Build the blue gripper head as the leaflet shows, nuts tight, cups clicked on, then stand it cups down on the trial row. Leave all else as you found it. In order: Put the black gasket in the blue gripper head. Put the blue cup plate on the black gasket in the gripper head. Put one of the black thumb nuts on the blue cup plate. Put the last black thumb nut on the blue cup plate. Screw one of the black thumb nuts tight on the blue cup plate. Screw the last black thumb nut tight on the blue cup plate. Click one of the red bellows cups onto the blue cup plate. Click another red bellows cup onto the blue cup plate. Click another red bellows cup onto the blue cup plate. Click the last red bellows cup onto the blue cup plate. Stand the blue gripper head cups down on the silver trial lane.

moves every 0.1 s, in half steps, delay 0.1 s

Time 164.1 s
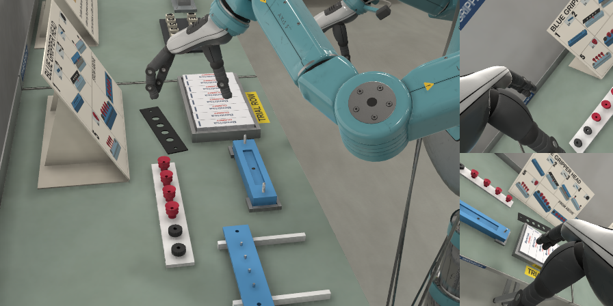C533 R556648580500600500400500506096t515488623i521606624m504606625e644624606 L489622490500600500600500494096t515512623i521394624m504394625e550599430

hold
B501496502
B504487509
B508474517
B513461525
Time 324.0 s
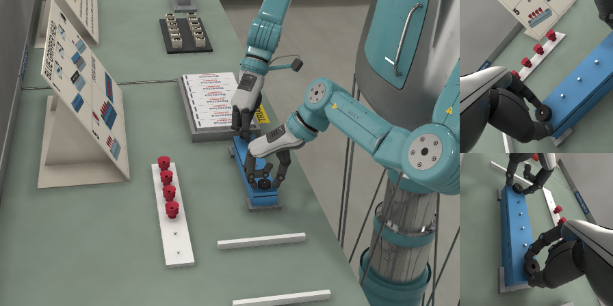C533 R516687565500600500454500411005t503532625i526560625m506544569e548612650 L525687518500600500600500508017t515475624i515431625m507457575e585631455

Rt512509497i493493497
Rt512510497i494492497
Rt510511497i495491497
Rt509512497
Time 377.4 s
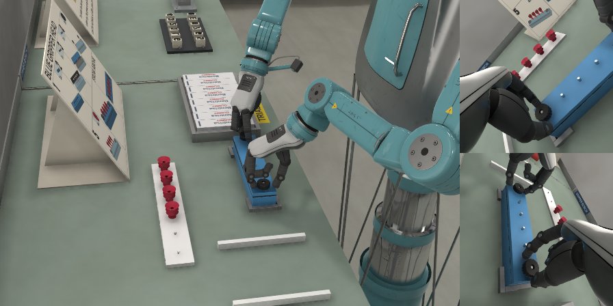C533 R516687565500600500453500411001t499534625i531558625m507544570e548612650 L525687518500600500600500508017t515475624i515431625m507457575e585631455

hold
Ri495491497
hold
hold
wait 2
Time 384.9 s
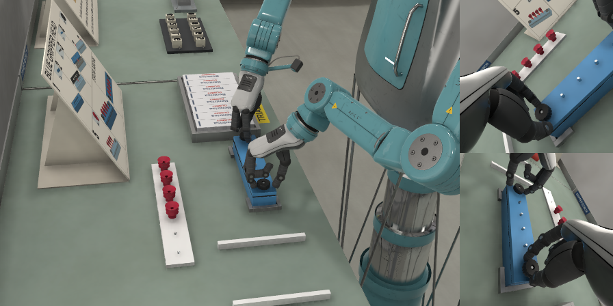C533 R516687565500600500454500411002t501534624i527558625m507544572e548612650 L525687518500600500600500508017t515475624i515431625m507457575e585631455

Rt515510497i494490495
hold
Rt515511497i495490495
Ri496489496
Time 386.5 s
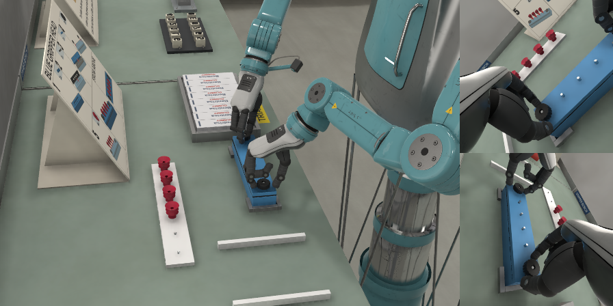C533 R516687565500600500453500411018t514524624i516569625m506544573e548612650 L525687518500600500600500508017t515475624i515431625m507457575e585631455

Rt501506500i499495500
Rt501506500i500494500
Rt500505500i500495500
Rt500503499i500496499
Rt501508498i501492498m500500499
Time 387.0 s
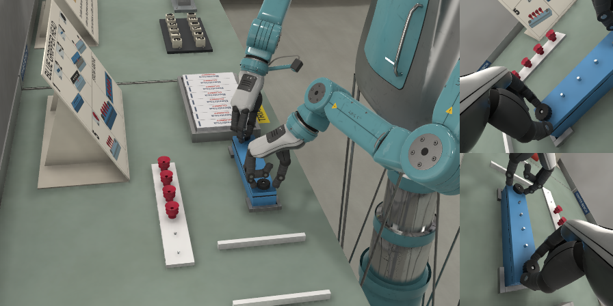C533 R516687565500600500453500411011t515529624i515565626m506544573e548612650 L525687518500600500600500508017t515475624i515431625m507457575e585631455

Rt501512496i502487496m500500497
Rt501513496i502487496
Rt501514496i502486496m500500497
Rt500512497i501488497m500500497
Rt500508498i500492498m500500497
Rt500506499i500494499m500500497
Rm500500497
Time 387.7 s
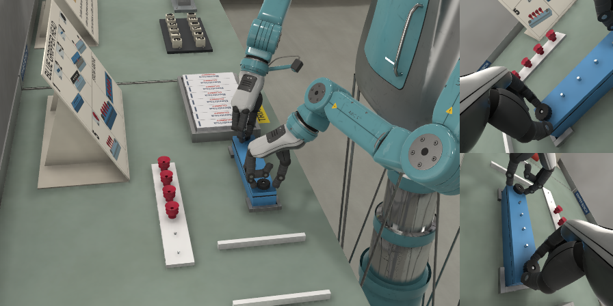C533 R516687565500600500454500411011t515529624i515565626m506544569e548612650 L525687518500600500600500508017t515475624i515431625m507457575e585631455

Ri501493498m500500497
Rm500501498
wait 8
Rm500500501
Rt500496500i500504500m500500502
Rt498495500i501505500m500500503
Rt493497500i507503500m500500503
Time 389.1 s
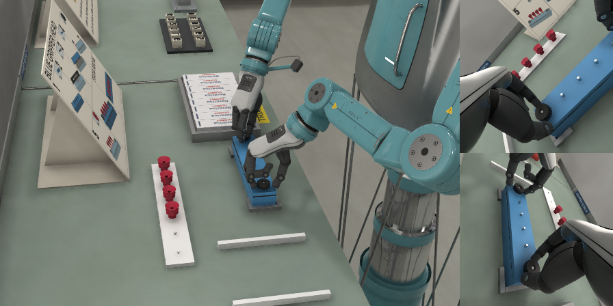C533 R516687565500600500453500411012t515528625i515566625m506545566e548612650 L525687518500600500600500508017t515475624i515431625m507457575e585631455

Rt487502500i513498500m500500503
Rt485507500i515494500
Rt489508500i510492500m500500502
Rt498510500i502491499
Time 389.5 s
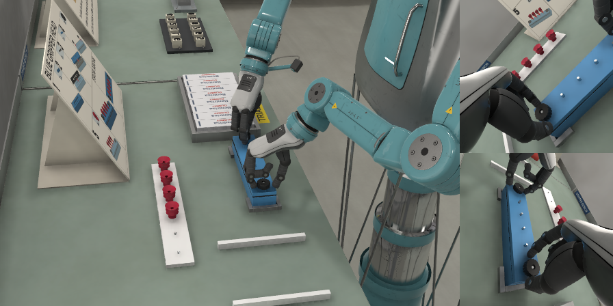C533 R516687565500600500453500411014t503527625i527567626m506545569e548612650 L525687518500600500600500508017t515475624i515431625m507457575e585631455

Rt507513499i495487497
Rt511514498i492486496m500500501
Rt512509499i494491497
Rt512508499
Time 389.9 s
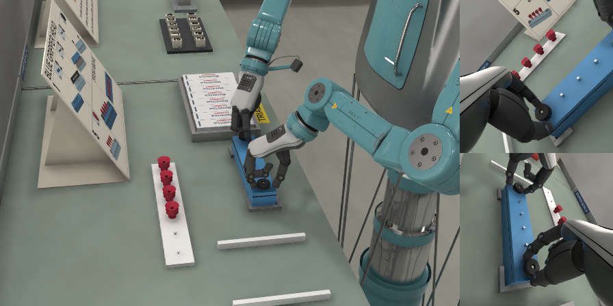C533 R516687565500600500453500412001t500535625i529558625m506544571e548612650 L525687518500600500600500508017t515475624i515431625m507457575e585631455

Rt513508499i495492497m500500501
Rt513509498i494492496
Rt515510497i494492496
Rt516510497i494491496
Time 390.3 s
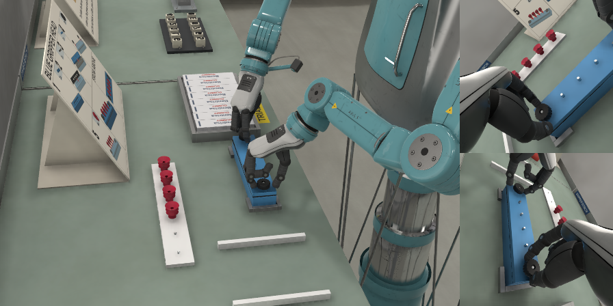C533 R516687565500600500454500411003t501533624i526559625m506544572e548612650 L525687518500600500600500508017t515475624i515431625m507457575e585631455

Rt517511497i494491496
Rt517512497i494490496
hold
Rt513497501i495504500
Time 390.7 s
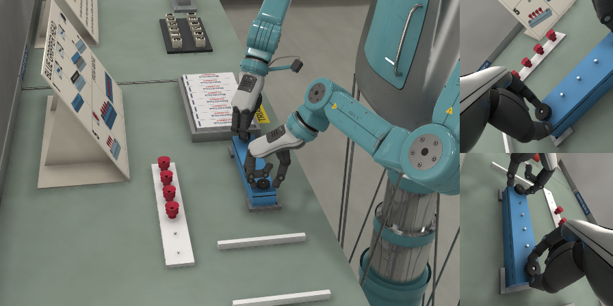C533 R516687564500600500454500411007t502531623i519562625m506544572e548612650 L525687518500600500600500508017t515475624i515431625m507457575e585631455

Rt509495501i498507501
Rt508494501i499507501
Rt500497500i504504500
Rt491501500i511500500
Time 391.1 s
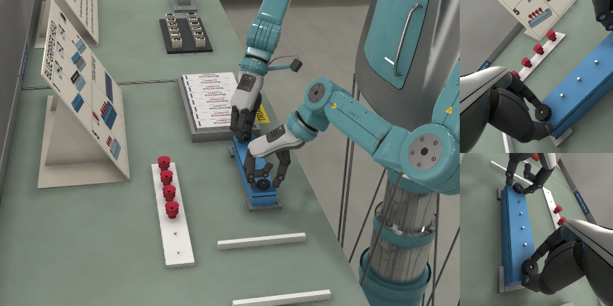C533 R516687565500600500454500411016t513525625i515568626m506545572e548612650 L525687518500600500600500508017t515475624i515431625m507457575e585631455

Rt485506500i514495500
Rt486508500i513493500
Rt494509499i505492499
Rt505512499i498489498
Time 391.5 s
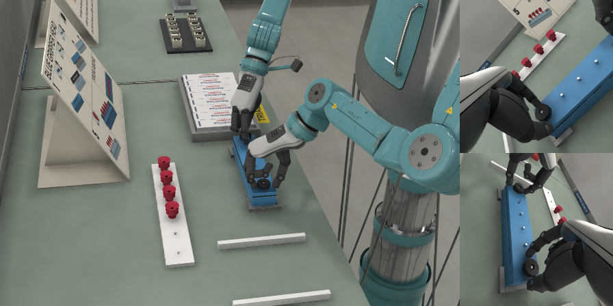C533 R516687565500600500453500411012t500528625i529565626m506545572e548612650 L525687518500600500600500508017t515475624i515431625m507457575e585631455

Rt511514498i493486496
Rt513509500i494489497
hold
Rt512508499i494491497
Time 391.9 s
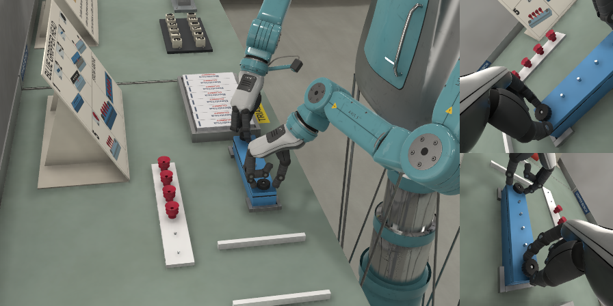C533 R516687565500600500453500411002t502534625i528558625m506545572e548612650 L525687518500600500600500508017t515475624i515431625m507457575e585631455

Rt512509498i494491496
Rt513509497i493491496
Rt514510497i493491496
Rt516510497
Ri495490496
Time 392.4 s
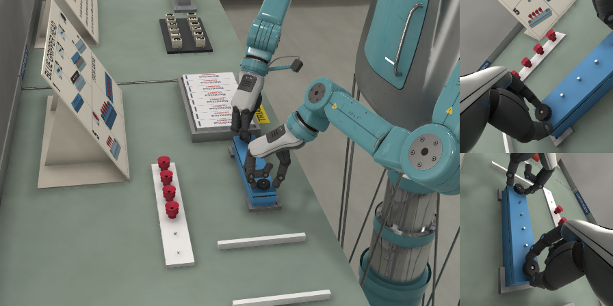C533 R516687565500600500454500411005t501533624i523560625m506545572e548612650 L525687518500600500600500508017t515475624i515431625m507457575e585631455

Rt517512497i496490496
Rt512512497
Rt510506499i499495498
Rt508496501i499504500
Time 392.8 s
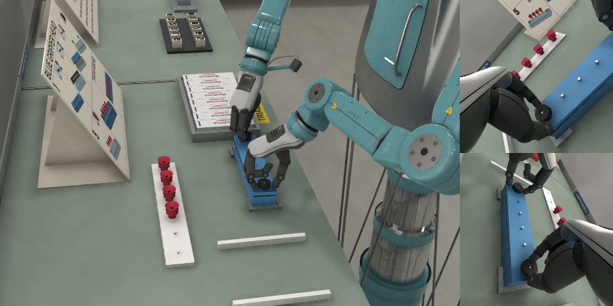C533 R515687565500600500454500411007t505531623i518562625m506545572e548612650 L525687518500600500600500508016t515475624i515431625m507457575e585631455

Rt508493501i499508500
Rt508493501
Rt505496500i499504500
Ri499502500
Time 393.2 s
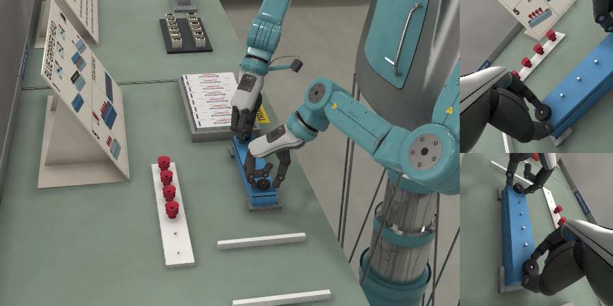C533 R516687565500600500454500411017t513524624i517569625m506545572e548612650 L525687518500600500600500508017t515475624i515431625m507457575e585631455

Rt502500500i498500500
Rt499500500i500499500
Rt501500500i499500500m500499501
hold
Rt501501500m500499502
Rt501505500i500496500
hold
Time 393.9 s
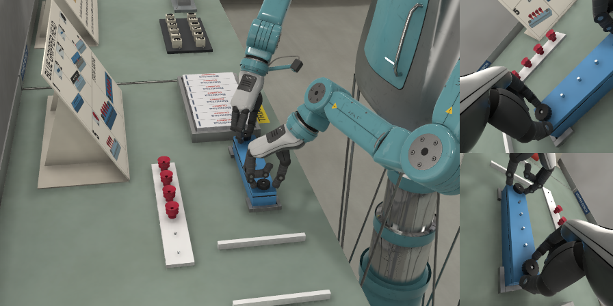C533 R516687565500600500453500411018t515524624i515570625m506543574e548612650 L525687518500600500600500508017t515475624i515431625m507457575e585631455

hold
Rt500499500i500496500
Ri500496500
Rt500502500i500499500
Rt501508499i501495499m500500499
Rt501510498i501493498m500500497
Rt501508498i501494498
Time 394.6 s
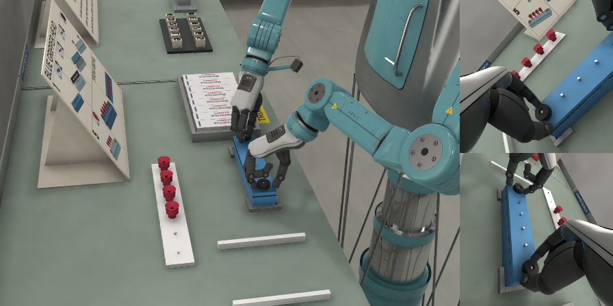C533 R516687565500600500453500411012t515527625i516565625m506543574e548612650 L525687518500600500600500508017t515475624i515431625m507457575e585631455

Rt500509498i500493498m500500497
Rm500500497
Ri501492498m500500497
Rt501509498m500500497
Rm500500497
Rt501510498m500500497
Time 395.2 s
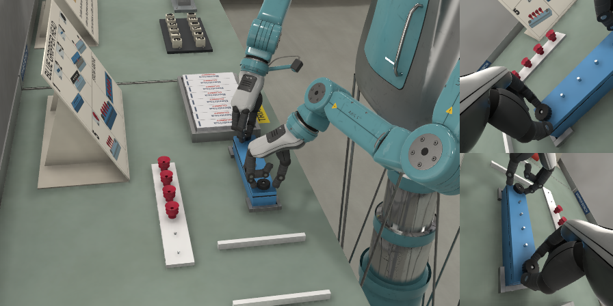C533 R516687565500600500454500411012t515528624i515565625m506543568e548612650 L525687518500600500600500508017t515475624i515431625m507457575e585631455

Ri501491498m500500497
Rm500500497
Rm500501498
Rt501511497m500501498
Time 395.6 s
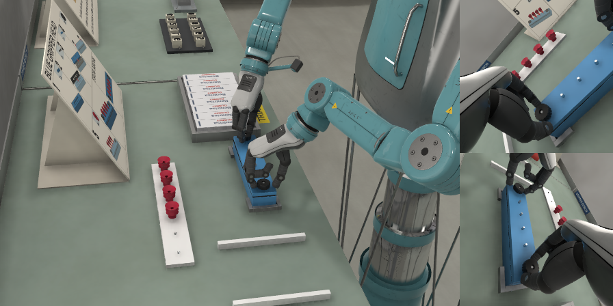C533 R516687565500600500453500411011t515528625i516565625m507543565e548612650 L525687518500600500600500508017t515475624i515431625m507457575e585631455

Rm500501499
Ri501490497m500501499
hold
Rt501512497
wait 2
Rt501511497m500500501
Rt500498500i500502500m500500502
Rt499495500i501505500m500500503
Rt495496500i505504500
Rt489500500i511500500m500500502
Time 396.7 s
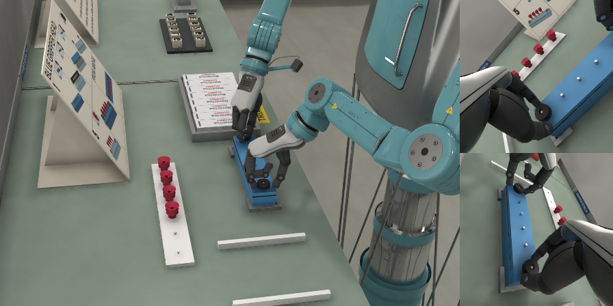C533 R516687565500600500454500411015t515526624i515567625m507545564e548612650 L525687518500600500600500508017t515475624i515431625m507457575e585631455

Rt485506500i514494500m500500502
Rt486508500i512492500
Rt495510500i505491499m500500502
Rt505512499i497489498
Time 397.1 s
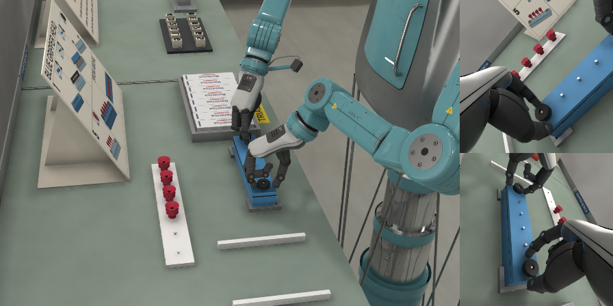C533 R516687565500600500453500411012t500528625i530564625m507545567e548612650 L525687518500600500600500508017t515475624i515431625m507457575e585631455

Rt511515498i492486496
Rt513509499i493490497
hold
Rt512508499i494491496m500500501
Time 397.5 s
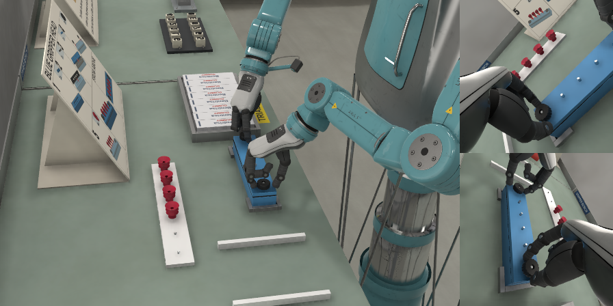C533 R516687565500600500453500411002t501535624i528558625m507545568e548612650 L525687518500600500600500508017t515475624i515431625m507457575e585631455

Rt513508498i494491496
Rt514509497i493491495
Rt516509497i494491496
Rt517510497i494490496
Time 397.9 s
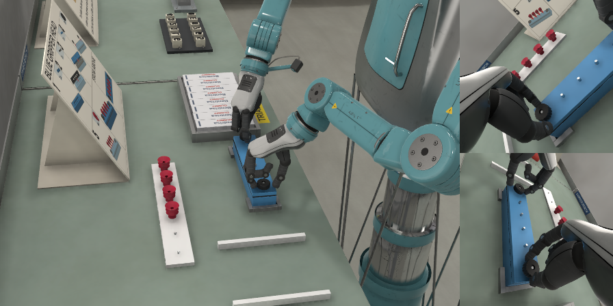C533 R516687565500600500454500411004t501533624i524560625m506545569e548612650 L525687518500600500600500508017t515475624i515431625m507457575e585631455

Rt517511497i495489496
Rt517512497
Rt513498501i496503500
Rt510495501i497506501
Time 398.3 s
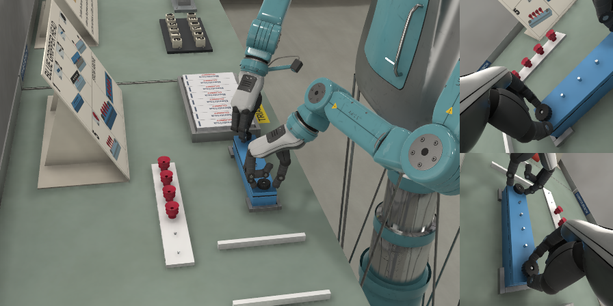C533 R515687565500600500454500411009t507530624i517562625m506545569e548612650 L525687518500600500600500508016t515475624i515431625m507457575e585631455

Rt509494500i498507500
Rt502496500i501504500
Rt491499500i508501500
Rt485504500i514496500
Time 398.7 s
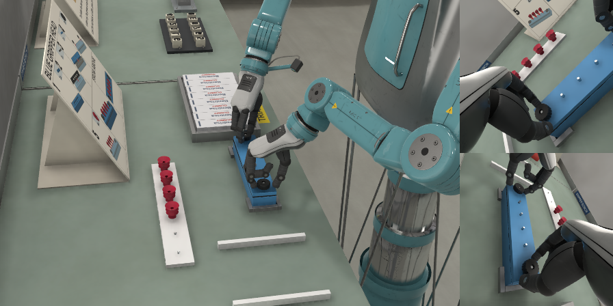C533 R516687565500600500454500411018t516524624i515568625m507545569e548612650 L525687518500600500600500508017t515475624i515431625m507457575e585631455

Rt484508500i515492500
Rt491509500i509491499
Rt501511500i500490498
Rt509514499i493487497
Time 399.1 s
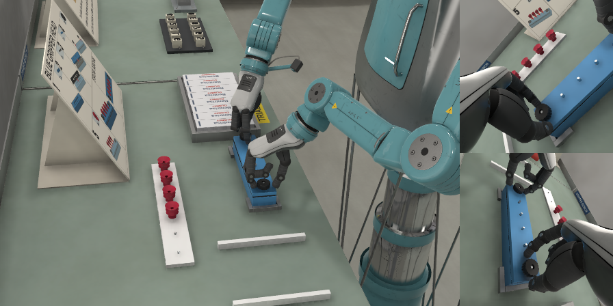C533 R516687565500600500453500411009t499529625i531562625m507545569e548612650 L525687518500600500600500508017t515475624i515431625m507457575e585631455

Rt511514498i492487496
Rt512508499i494491497
hold
Rt512509499i494491496
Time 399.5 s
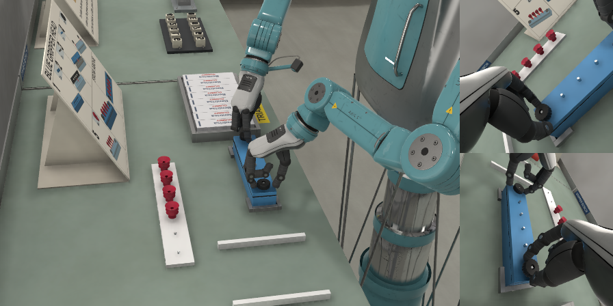C533 R516687565500600500453500411003t501534625i528558625m507545569e548612650 L525687518500600500600500508017t515475624i515431625m507457575e585631455

Rt512509498
Rt513510498i494491496
Rt514510497i494490496
Rt515510497
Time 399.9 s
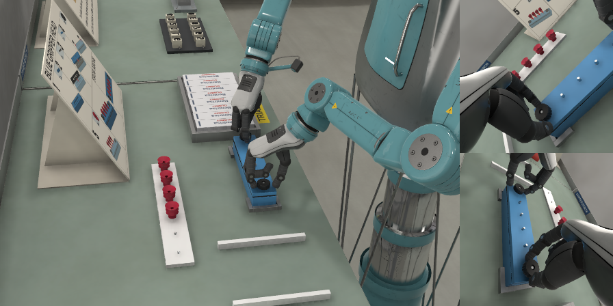C533 R516687565500600500454500411005t502533624i525560625m507545569e548612650 L525687518500600500600500508017t515475624i515431625m507457575e585631455

Rt515511497i495490496
hold
Rt511509499i498493497
Rt509500500i499501499
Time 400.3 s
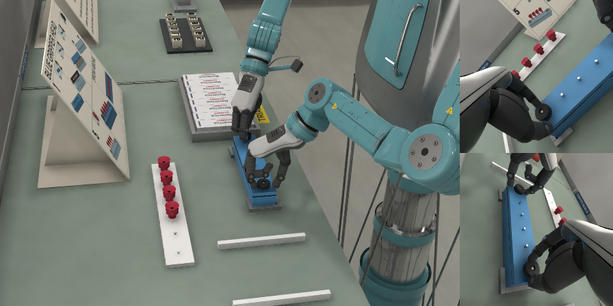C533 R516687565500600500454500411008t503530623i519562625m507545569e548612650 L525687518500600500600500508017t515475624i515431625m507457575e585631455

Rt505493501i500507500
hold
Rt505495500i499504500
Rt504498500i498502500
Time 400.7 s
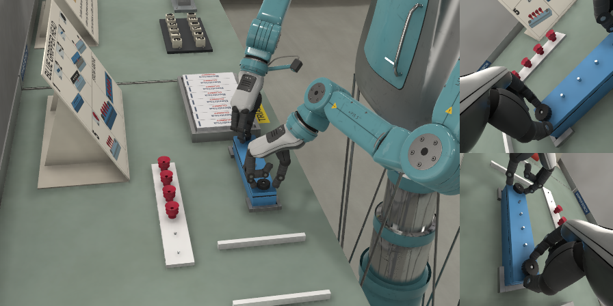C533 R516687565500600500454500411016t510525625i518568625m507545569e548612650 L525687518500600500600500508017t515475624i515431625m507457575e585631455

Rt504499500i497501500
Rt499500500i501500500
Rt500501500i499500500m500499503
Rt502501500m500499505
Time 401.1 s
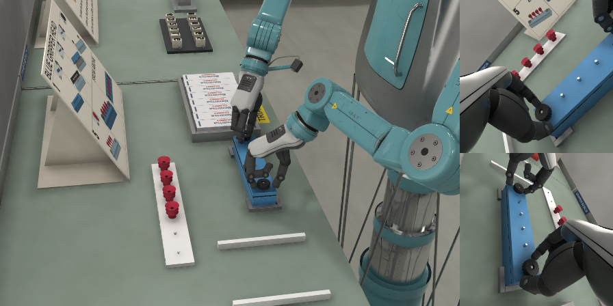C533 R516687565500600500453500411019t513523624i517569625m507545569e548612650 L525687518500600500600500508017t515475624i515431625m507457575e585631455

Ri498501500
Rt502506500i499498500m500499503
Ri499497501
Ri500497500
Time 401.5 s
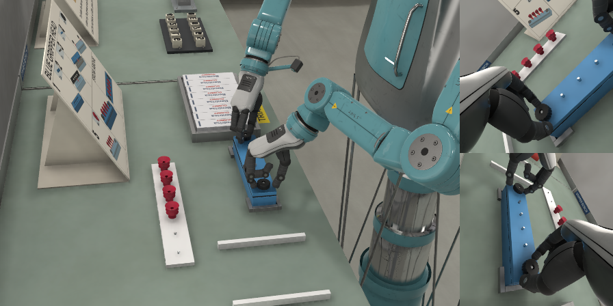C533 R516687565500600500453500411015t515526625i515569625m507544574e548612650 L525687518500600500600500508017t515475624i515431625m507457575e585631455

Rt500499500i500495500
Ri500494500
hold
Rt500506499i500497499m500500499
Rt501512497i501494497m500500497
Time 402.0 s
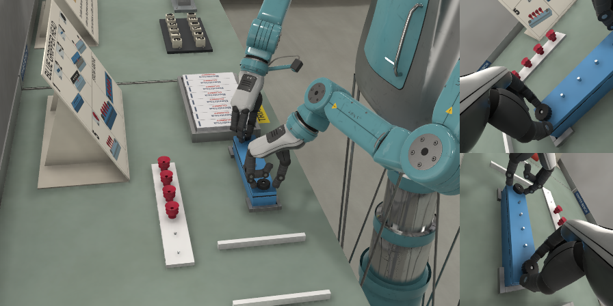C533 R516687565500600500454500411014t515525625i515564626m507543574e548612650 L525687518500600500600500508017t515475624i515431625m507457575e585631455

Rt501517496i502489496
Rt501515496m500500497
Rm500500497
Rm500500497
Rm500500497
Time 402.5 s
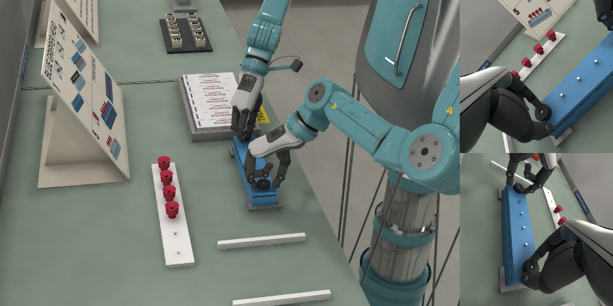C533 R516687565500600500453500411011t515529624i515565625m507543571e548612650 L525687518500600500600500508017t515475624i515431625m507457575e585631455

hold
Rm500500497
hold
Rm500500497
hold
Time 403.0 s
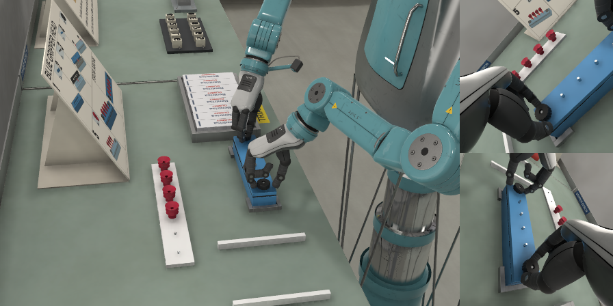C533 R516687565500600500453500411011t515529624i515565625m507543566e548612650 L525687518500600500600500508017t515475624i515431625m507457575e585631455

Rm500501498
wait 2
Rt501508498i501492498m500499502
Rt500497500i500503500m500499503
Rt498495500i501505500m500499503
Rt493497500i506503500m500500503
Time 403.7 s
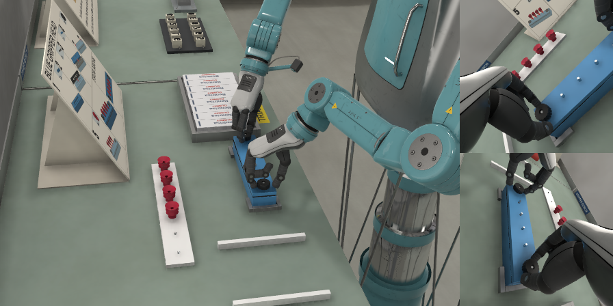C533 R516687565500600500454500411013t515527624i515566625m507543566e548612650 L525687518500600500600500508017t515475624i515431625m507457575e585631455

Rt488502500i512499500
Rt485506500i514494500m500500502
Rt489508500i511492500m500500502
Rt497510500i503491499
